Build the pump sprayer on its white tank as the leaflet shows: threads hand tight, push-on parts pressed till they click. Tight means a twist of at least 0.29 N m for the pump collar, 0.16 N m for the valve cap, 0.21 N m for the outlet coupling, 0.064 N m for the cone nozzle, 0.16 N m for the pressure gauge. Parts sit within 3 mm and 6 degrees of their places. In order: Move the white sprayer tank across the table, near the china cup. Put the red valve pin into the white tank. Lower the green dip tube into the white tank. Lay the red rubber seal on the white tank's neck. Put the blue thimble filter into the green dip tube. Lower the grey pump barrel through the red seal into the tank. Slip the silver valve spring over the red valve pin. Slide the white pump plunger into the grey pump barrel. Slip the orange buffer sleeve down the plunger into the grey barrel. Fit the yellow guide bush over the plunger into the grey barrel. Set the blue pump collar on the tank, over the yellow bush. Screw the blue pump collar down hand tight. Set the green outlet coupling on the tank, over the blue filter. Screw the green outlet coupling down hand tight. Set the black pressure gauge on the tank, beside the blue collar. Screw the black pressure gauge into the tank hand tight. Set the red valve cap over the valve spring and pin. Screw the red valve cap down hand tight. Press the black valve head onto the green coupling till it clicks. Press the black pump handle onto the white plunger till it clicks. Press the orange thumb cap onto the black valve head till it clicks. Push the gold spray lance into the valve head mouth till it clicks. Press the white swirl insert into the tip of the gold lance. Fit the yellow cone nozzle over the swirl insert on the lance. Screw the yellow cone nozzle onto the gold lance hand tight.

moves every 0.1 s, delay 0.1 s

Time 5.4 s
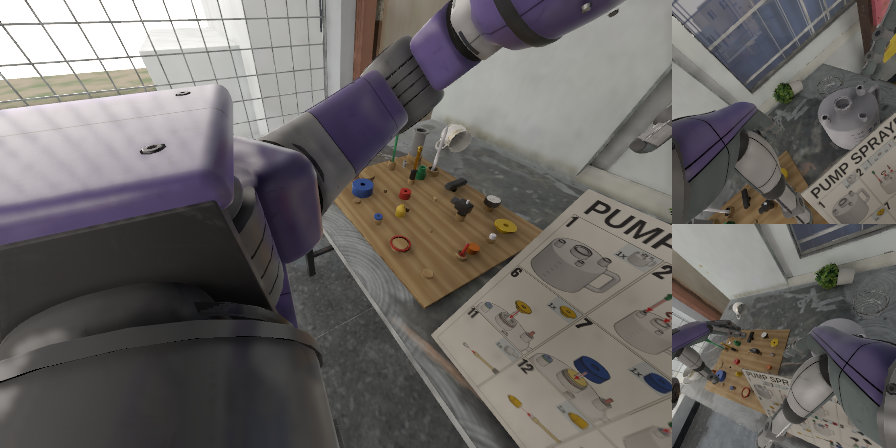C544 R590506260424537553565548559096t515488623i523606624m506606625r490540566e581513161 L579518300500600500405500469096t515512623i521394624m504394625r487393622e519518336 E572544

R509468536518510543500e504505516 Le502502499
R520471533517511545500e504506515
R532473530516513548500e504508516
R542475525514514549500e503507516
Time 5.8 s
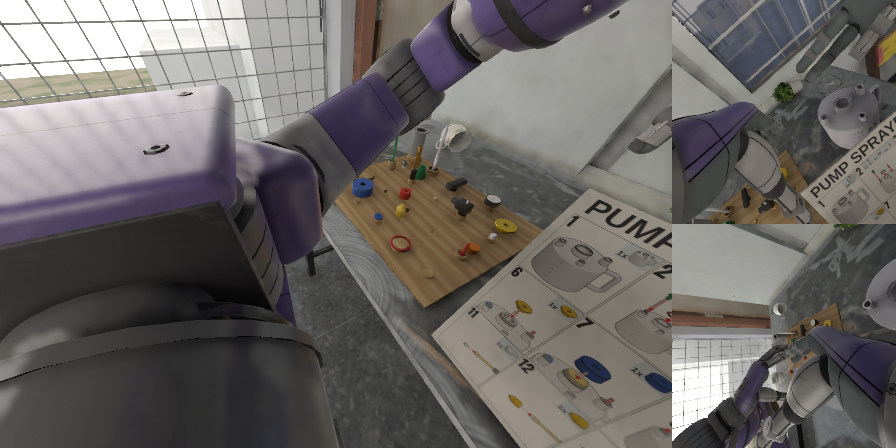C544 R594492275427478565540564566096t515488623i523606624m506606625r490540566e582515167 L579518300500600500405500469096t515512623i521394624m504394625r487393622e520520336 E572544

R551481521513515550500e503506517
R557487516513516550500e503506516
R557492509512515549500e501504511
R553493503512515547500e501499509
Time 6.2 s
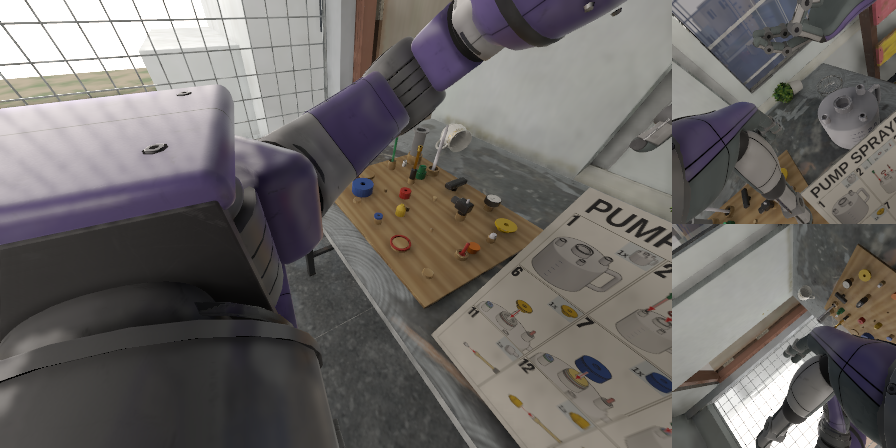C544 R621480285488425565500565576096t515488623i523606624m506606625r490540566e584518176 L579518300500600500405500469096t515512623i521394624m504394625r487393622e520519335 E572544

R546493497511514544500e501496506
R539493494510512543500e500493503
R528492493509509541500e498488499
R519492494508507543500
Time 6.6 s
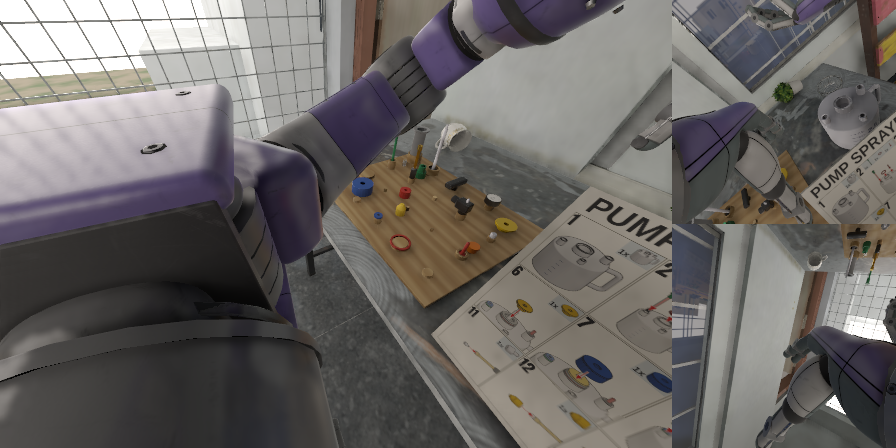C544 R643478283551429549478544587096t515488623i523606624m506606625r490540566e583514177 L579517300500600500405500469096t515512623i521394624m504394625r487393622e520519335 E572544

R511496496507505546500e496481500
R506503501508504553500e495478506
R503510506510505558500e494474515
R502516508511508555500e493477519
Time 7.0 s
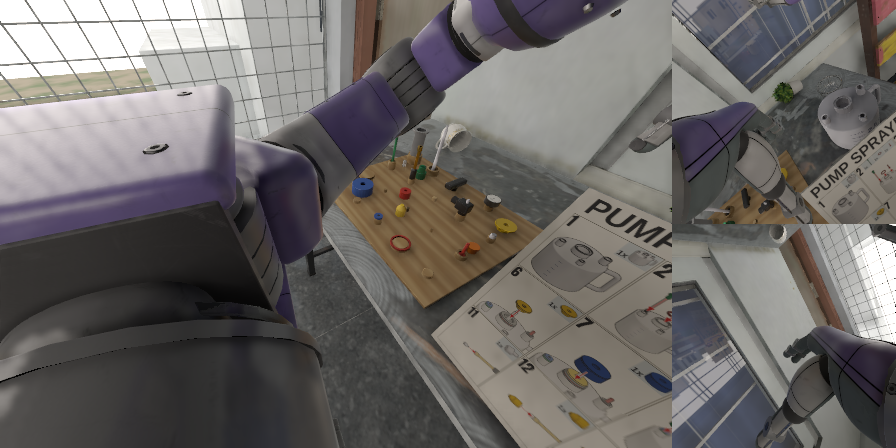C544 R649479282587471539464515592096t515488623i523606624m506606625r490540566e582508178 L579518300500600500405500469096t515512623i521394624m504394625r487393622e520520336 E572544

R500520508511510550500e493481521
R499522506511512547500e492482521
R498523504509514542500e492486521
R497524502509516539500e493488521
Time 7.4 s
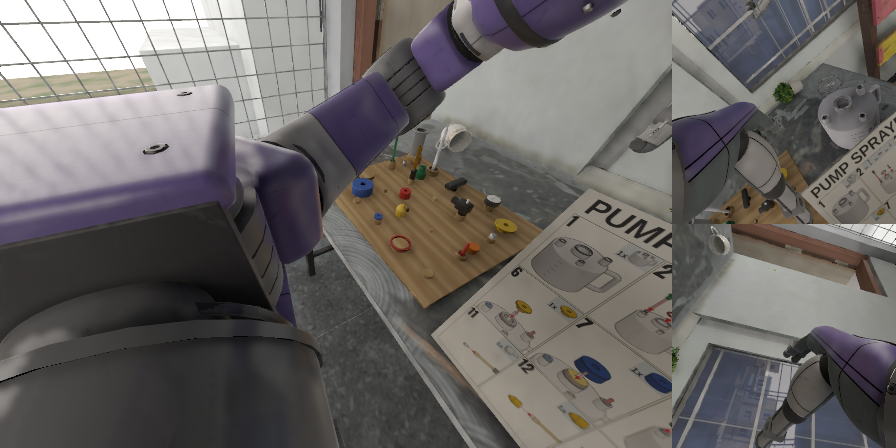C544 R650490284589538526482476595096t515488623i523606624m506606625r490540566e579499187 L579518300500600500405500469096t515512623i521394624m504394625r487393622e520520335 E572544

R496524500508518535500e493489520
R496524498506520533500e491490521
R494524496505521532500e491492521
R493523494504522528500e492493518
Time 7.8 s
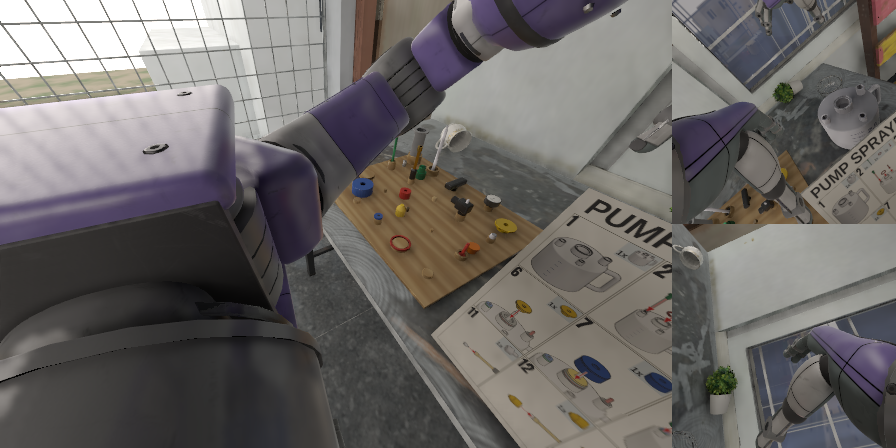C544 R647503284560579512526467591096t515488623i523606624m506606625r490540566e575494196 L579518300500600500405500469096t515512623i521394624m504394625r487393622e520520336 E572544

R493520492503522525500e491494516
R492517491502521522500e492495516
R492514492501519519500e492498514
R492511492501518516500e493497513
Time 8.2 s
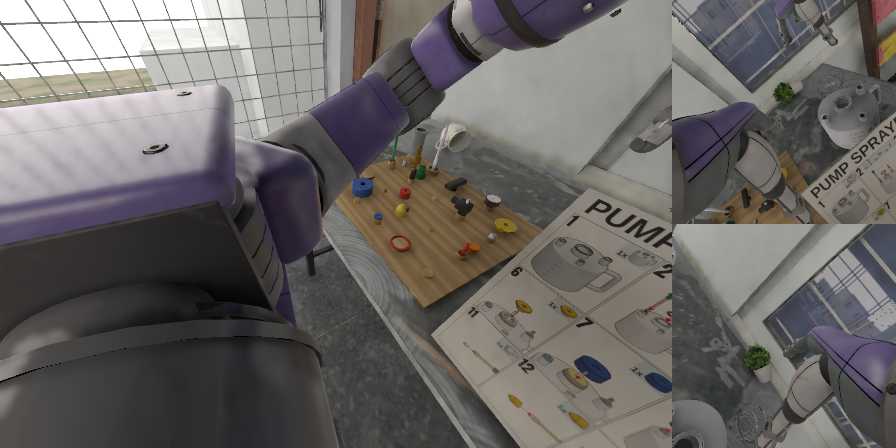C544 R642513280527596502564480574096t515488623i523606624m506606625r490540566e572492203 L579518300500600500405500469096t515512623i521394624m504394625r487393622e520520335 E572544

R493508492501517513500e494497510
R494506493501514510500e496497509
R495503495500511508500e495499508
R496502496500508506500e498500507
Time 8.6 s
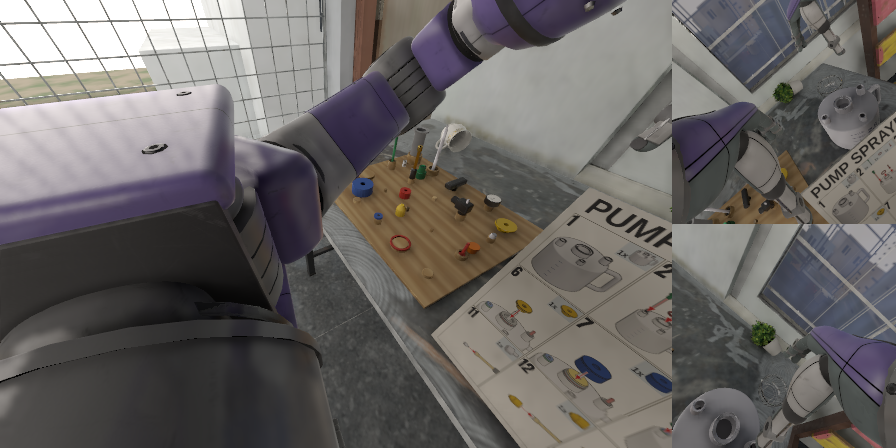C544 R638517276505600500585496553096t515488623i523606624m506606625r490540566e569490209 L579518300500600500405500469096t515512623i521394624m504394625r487393622e520519335 E572544

R498502498500505504500e497500505
R499502499
R499500500500501500500
hold
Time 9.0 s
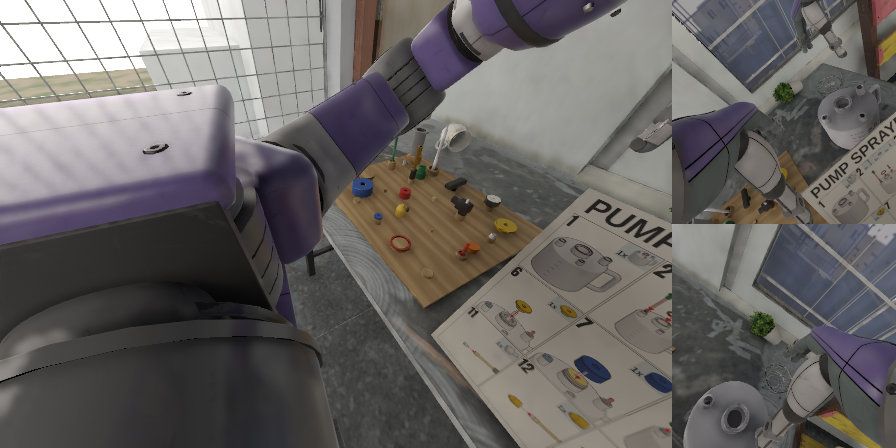C544 R637517276500600500588500547096t515488623i523606624m506606625r490540566e568491210 L579518300500600500405500469096t515512623i521394624m504394625r487393622e520520335 E572544

hold
hold
R499501502500497500500t500505501i500492501m500495500
R499503505500495500500t500510501i500486501m500489500
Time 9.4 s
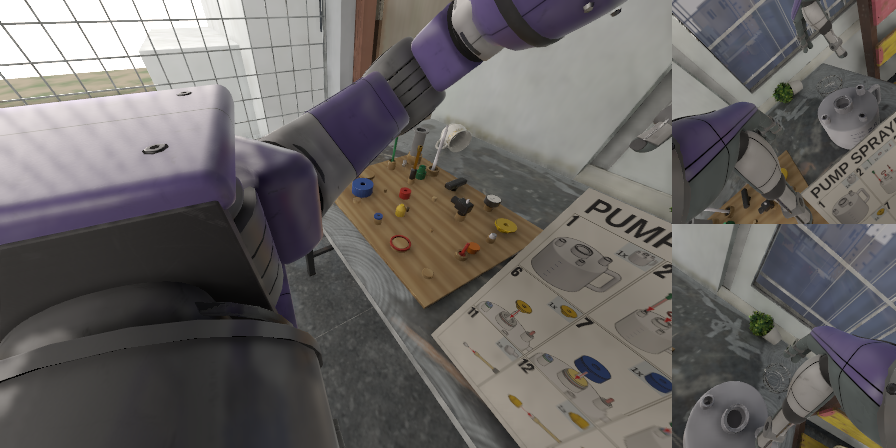C544 R637517276500600500588500547096t515488623i523605624m506606625r490540566e568490210 L579518300500600500405500469096t515512623i521394624m504394625r487393622e520520335 E572544

R498506508500492500500t500511501i501487501m500488500
R496508511500489500500t500506500i501496500m500489500e506512503
R496510513500486500500t500505500i500498500m500495500
R496514515500484500500t500505501i500498500
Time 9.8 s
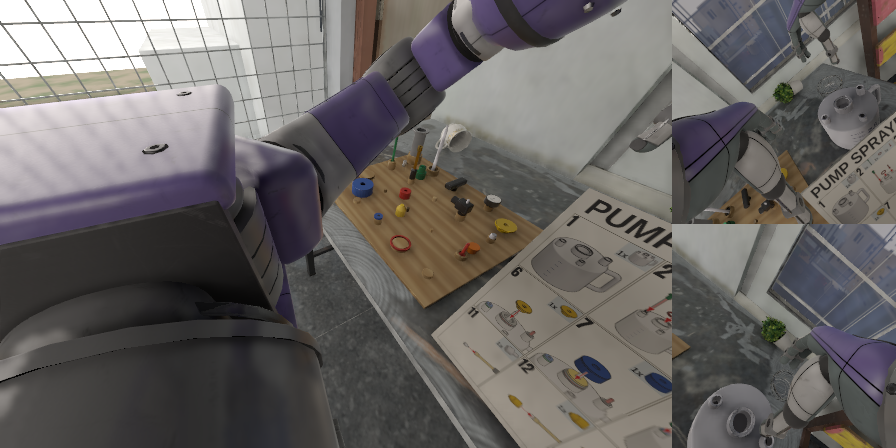C544 R636520280500600500581500559078t515499624i524592626m506592625r490540566e570493211 L579518300500600500405500469096t515512623i521394624m504394625r487393622e520520335 E572544

R494517518500484500500t500516501i499492500m500495500r500500498
R494519517500486500500t500504500i500499500m500498500r501500500
R495524515500489500500t500510499i500496500m500494499r500500498
R497527511500493500500t500493499i500504500m500502500r500500501
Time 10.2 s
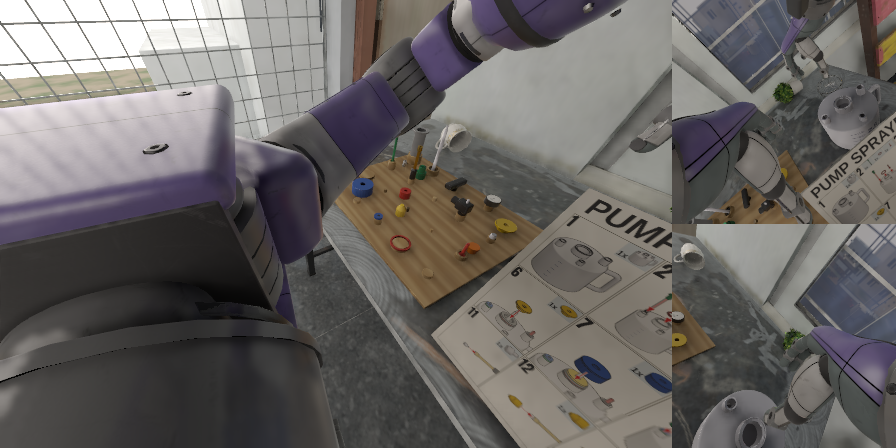C544 R633528287500600500565500576064t515509625i523587626m506588625r490540565e570500215 L579518300500600500405500469096t515512623i521394624m504394625r487393622e520520335 E572544

R499527506500500500500
R500524501501506500500
R502522495501512500500
R503520491500515500500
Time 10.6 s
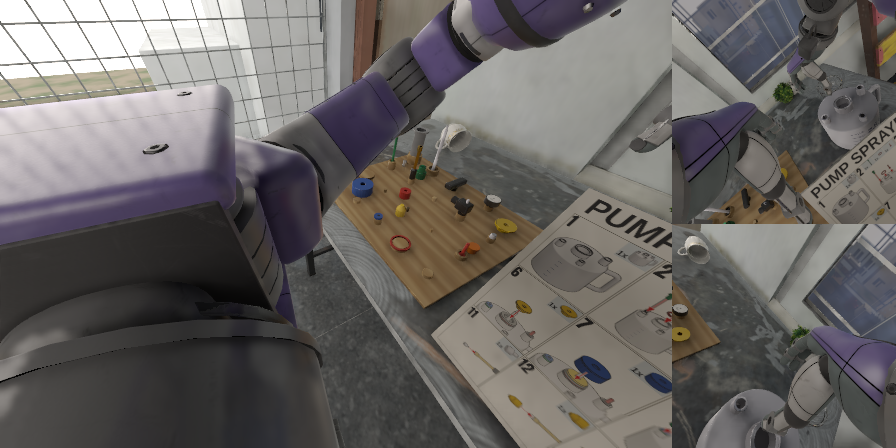C544 R633541288500600500569500572072t515504624i523590626m506590625r490540566e574504210 L579518300500600500405500469096t515512623i521394624m504394625r487393622e520520336 E572544

R503517489500517500500
R503514489500518500500e501493490
R504513488500518500500
R504511488500518500500
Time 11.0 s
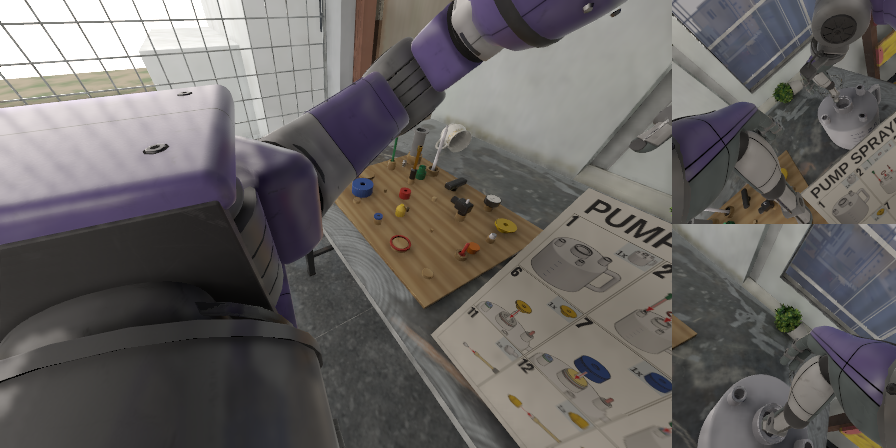C544 R634547284500600500584500554072t515503624i523590626m506590625r490540566e576503206 L579518300500600500405500469096t515512623i521394624m504394625r487393622e520520336 E572544

R504511488500519500500
R504509488500519500500
R504508489500517500500
R503507490500514500500
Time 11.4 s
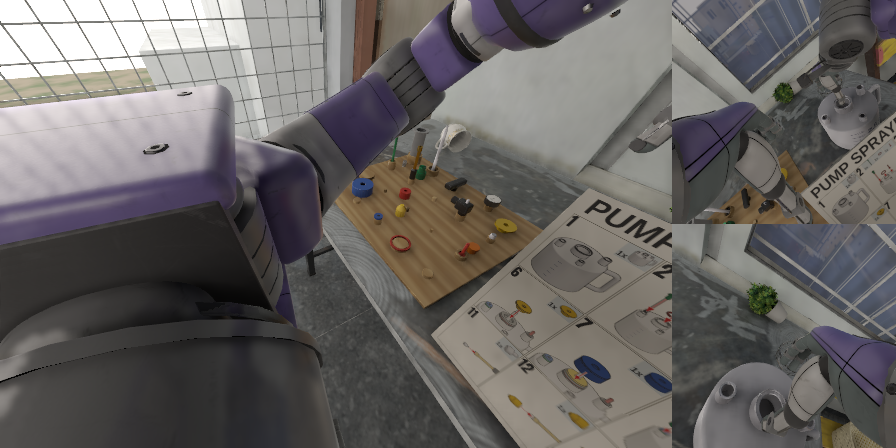C544 R636551279500600500596500528072t515503624i523590626m506590625r490540566e576502205 L579518300500600500405500469096t515512623i521394624m504394625r487393622e520520336 E572544

R502506492500510500500
R502504494500507500500
R501502498500504500500e497496503
Re497496503
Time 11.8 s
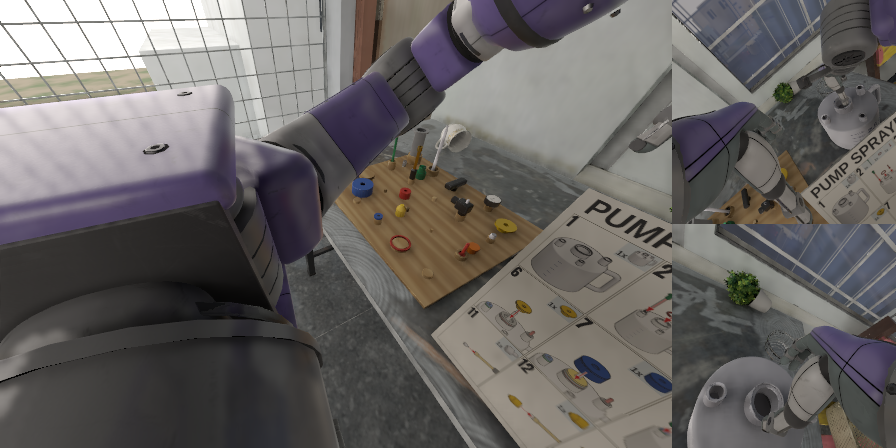C544 R637554276500600501599500514072t515503624i523590626m506590625r490540566e576502205 L579518300500600500405500469096t515512623i521394624m504394625r487393622e520520336 E572544

R500499500
hold
R499500500
R497504500
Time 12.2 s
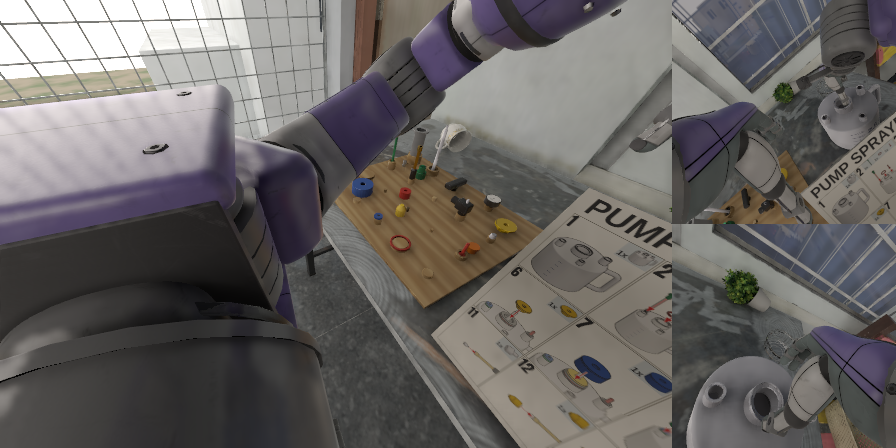C544 R637554276500600500599500514072t515503624i523590626m506590625r490540566e575501206 L579518300500600500405500469096t515512623i521394624m504394625r487393622e520520336 E572544

R495509499
R496514498
R497516498
R498514499
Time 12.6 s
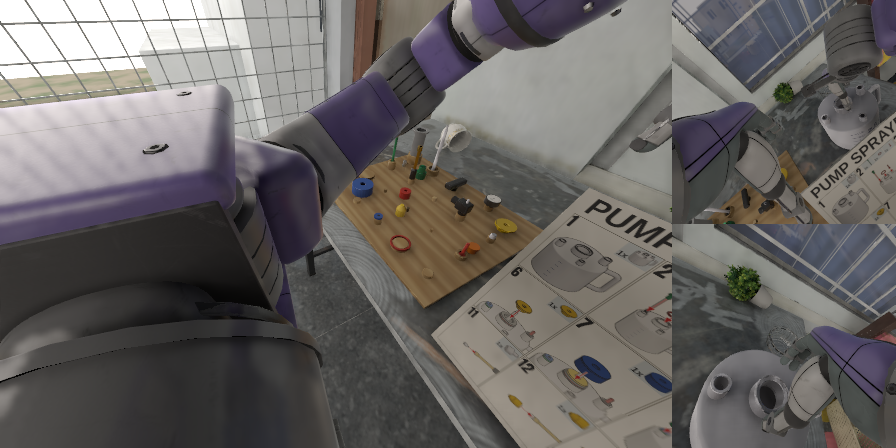C544 R636558275501600500599499514072t515503624i523590626m506590625r490540566e576501204 L579518300500600500405500469096t515512623i521394624m504394625r487393622e520520336 E572544

R499512500
R500510500
R500509500
hold
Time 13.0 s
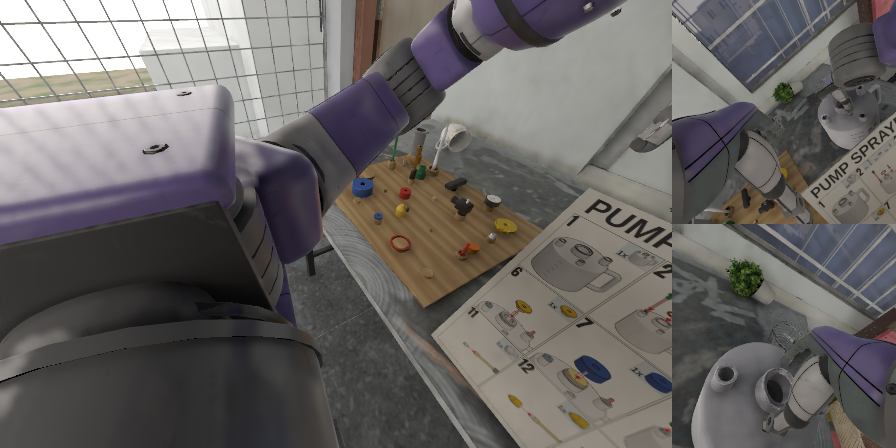C544 R635564275500600500599500514072t515503624i523590626m506590625r490540566e577504204 L579518300500600500405500469096t515512623i521394624m504394625r487393622e520520336 E572544

hold
R500500500
hold
Rt500504500i500499500m500497500
Rt500510500i500493500m500492500
Rt500513500i500489500m500488500
Rt500512500i500489500m500488500
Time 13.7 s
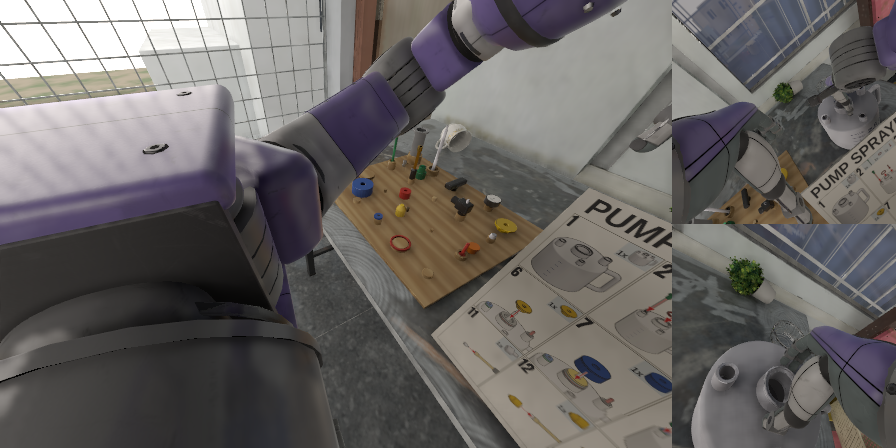C544 R635564275500600500599500514061t515510624i523586626m506585625r490540566e577504204 L579518300500600500405500469096t515512623i521394624m504394625r487393622e520520336 E572544

Rt500503500i500490500m500495500
Rt500496500i500495500m500499500
Rt500511498i500495499m500494498r500500499
Rt502528494i499490498m500487496r500500497
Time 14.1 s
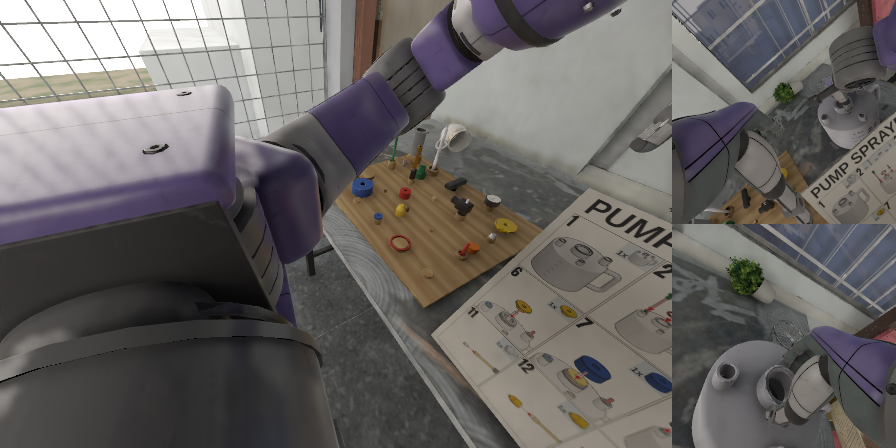C544 R635564275500600500599500514050t515512624i524577626m506578625r490540566e577504204 L579518300500600500405500469096t515512623i521394624m504394625r487393622e520520336 E572544

Rt503539489i499485497m500483495
Rt503536490i498484497r500500497
Ri498482496m500482495r500500497
Rt503532491i498483496m499483495
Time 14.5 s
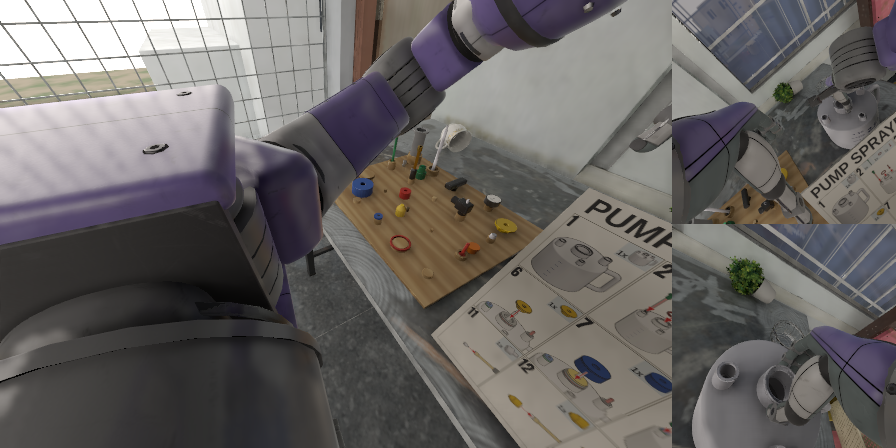C544 R635564275500600500599500514045t515517624i524577625m506576625r490540563e577504204 L579518300500600500405500469096t515512623i521394624m504394625r487393622e520520336 E572544

Rt502528493i499485497m500486496r500500497
R500499500t502522495i499489498m500489497
R500493500t502520497i499490499m500490498r500501497
R500486500t501518497i499491499m500491498
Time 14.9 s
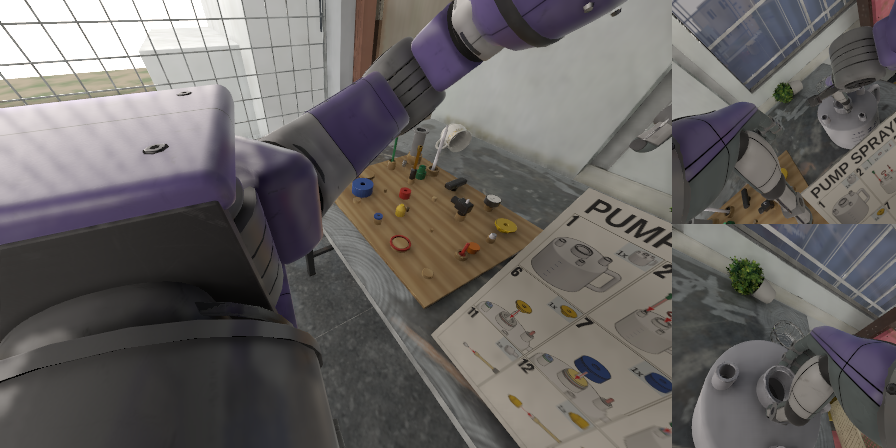C544 R635564275500600500599500514045t515516624i524577625m506576625r490540559e577504204 L579518300500600500405500469096t515512623i521394624m504394625r487393622e520520336 E572544

R500475500500500500500t501517497i499492499r500501498
R500463500t501515498m500492498r500501499
R500453500t501516498r500501499e492482504
R500447500t502519497i499491499m500490498r500501499e489479507
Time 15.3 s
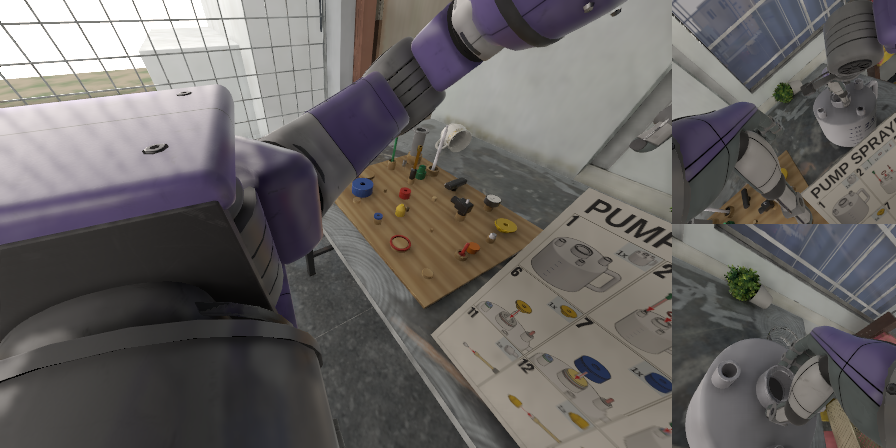C544 R635552275500600500599500514046t515516624i524577625m506576625r490542557e574498204 L579518300500600500405500469096t515512623i521394624m504394625r487393622e520520335 E572544

R499445500t502521496i499490498m500490497e489482509
R499445500t502521496e488485513
R500448501r500501500e487491517
R500455500e489497520
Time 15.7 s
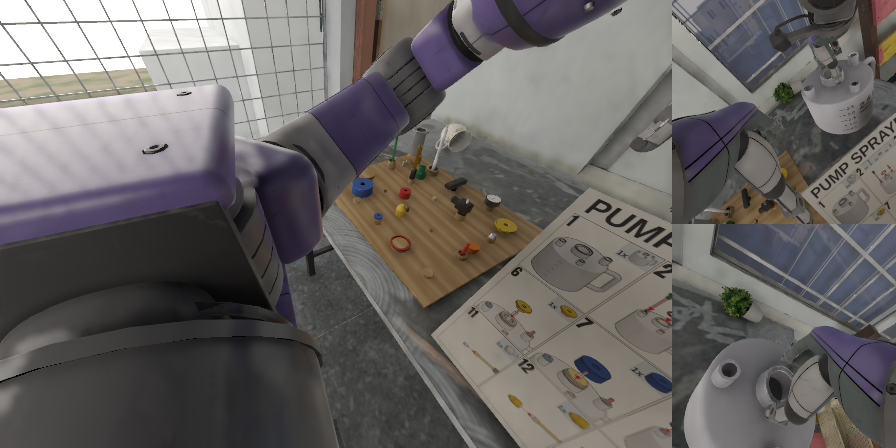C544 R635530275500600500599500514046t516516625i524577625m506576625r490543556e570493207 L579518300500600500405500469096t515512623i521394624m504394625r487393622e520520336 E572544

R500466500e489500520
R500479500t501522496e491501518
R500488500
hold
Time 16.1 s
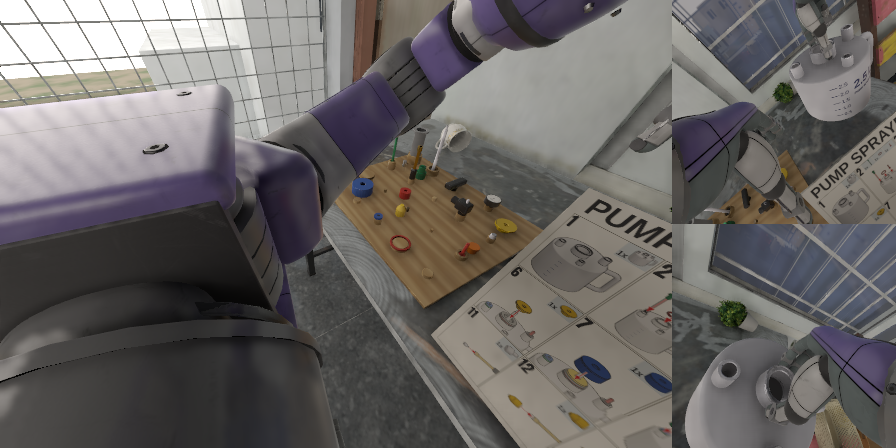C544 R635515275500600500599500514046t516516625i524577625m506576625r490543556e566492217 L579518300500600500405500469096t515512623i521394624m504394625r487393622e520520335 E572544

hold
hold
B500501501
B501503503
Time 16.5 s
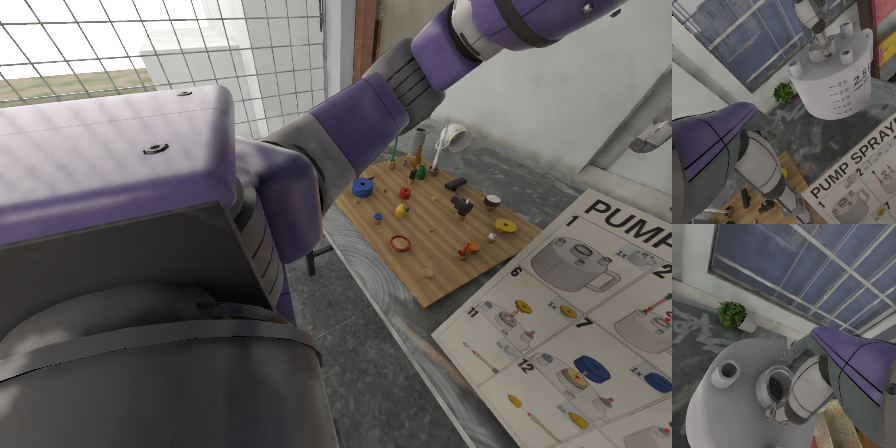C544 R635515275500600500599500514046t516516625i524577625m506576625r490543556e565492217 L579518300500600500405500469096t515512623i521394624m504394625r487393622e520520336 E572544

B502505507
B503509511
B504512515
B505515518
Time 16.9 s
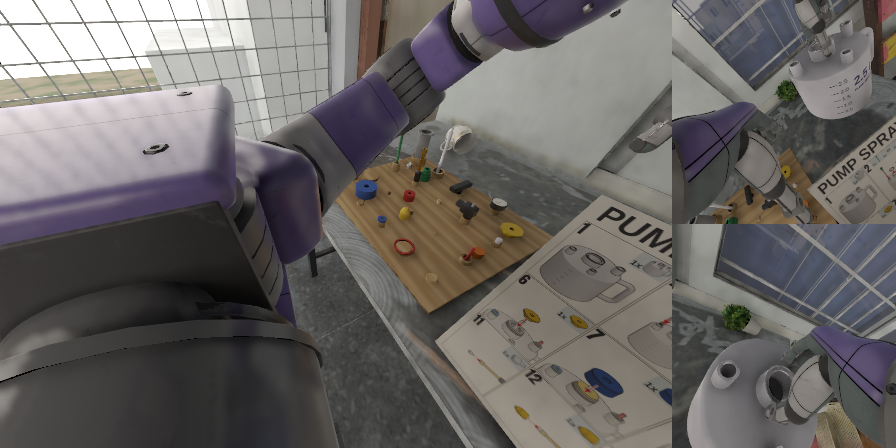C544 R635515275500600500599500514046t516516625i524577625m506576625r490543556e565492217 L579518300500600500405500469096t515512623i521394624m504394625r487393622e520520336 E572544

B506517522
B508520525
B508522528
B508525531
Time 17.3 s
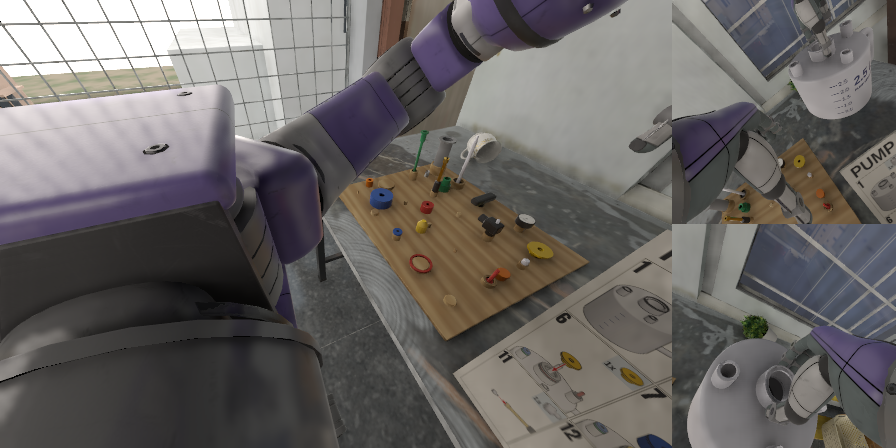C544 R635515275500600500599500514046t516516625i524577625m506576625r490543556e566492217 L579518300500600500405500469096t515512623i521394624m504394625r487393622e520520336 E572544

R499499499 B509528535
B510530537
B511531539
B511533541
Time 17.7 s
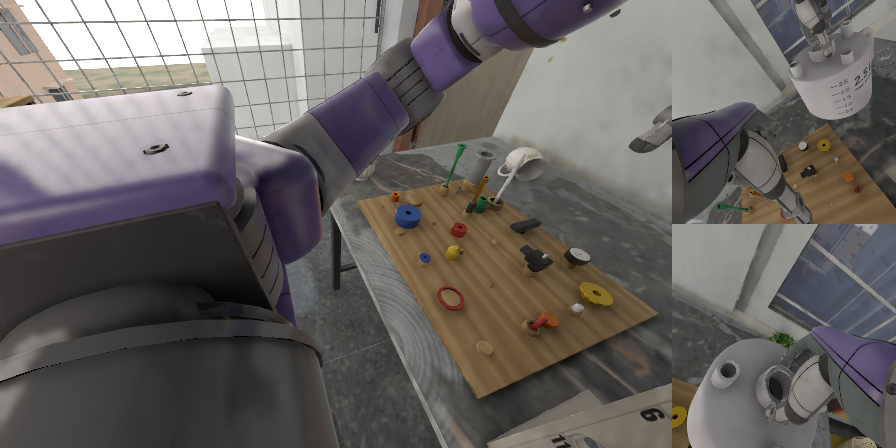C544 R635515275500600500599500514046t516516625i524577625m506576625r490543556e566492216 L579518300500600500405500469096t515512623i521394624m504394625r487393622e520520336 E572544

B511534543
B512536544
B513538547
B512538547
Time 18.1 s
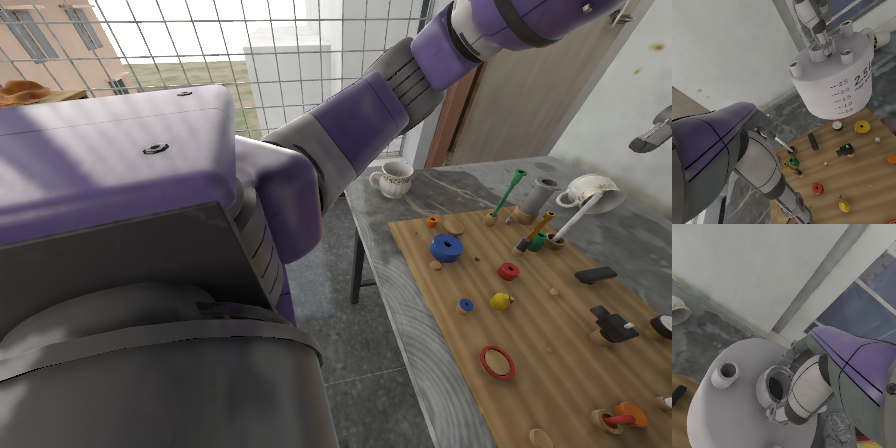C544 R635515275500600500599500514046t516516625i524577625m506576625r490543556e566492217 L579518300500600500405500469096t515512623i521394624m504394625r487393622e520520336 E572544

B512539549
B513538548
B513539548
B513540550
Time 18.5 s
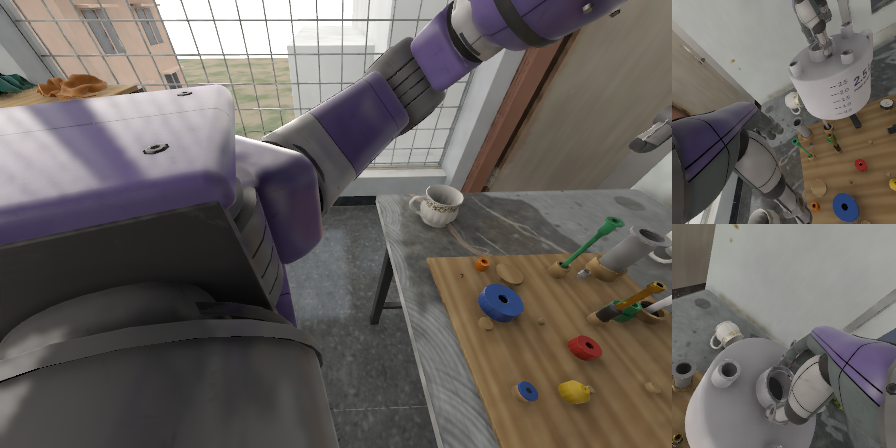C544 R635515275500600500599500514046t516516625i524577625m506576625r490543556e566492216 L579518300500600500405500469096t515512623i521394624m504394625r487393622e520520335 E572544

B513540550
B513539549
B512537546
B512536545
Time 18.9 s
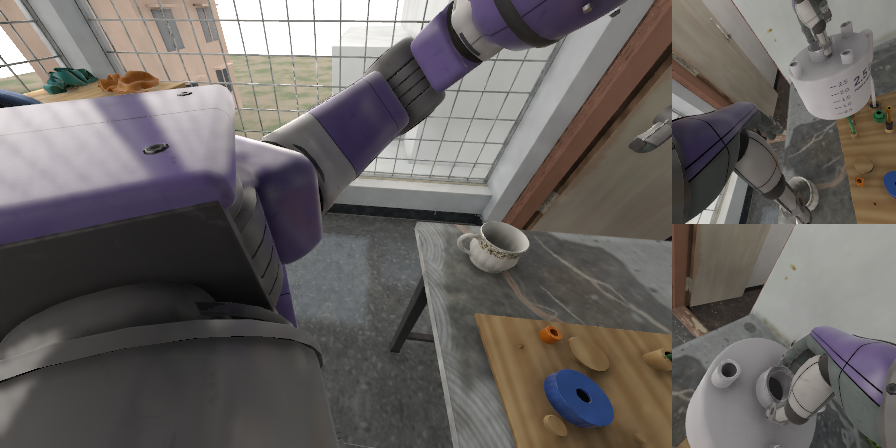C544 R635515275500600500599500514046t516516625i524577625m506576625r490543556e566492216 L579518300500600500405500469096t515512623i521394624m504394625r487393622e520520335 E572544

B512536544
B511535543
B510532540
B510530538
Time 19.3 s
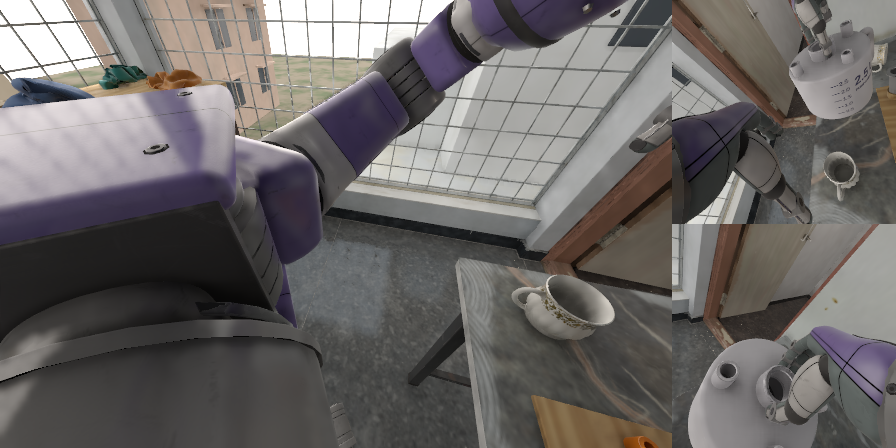C544 R635515275500600500599500514046t516516625i524577625m506576625r490543556e565492216 L579518300500600500405500469096t515512623i521394624m504394625r487393622e520520335 E572544

B510529536
B509527534
B509525531
B508521527
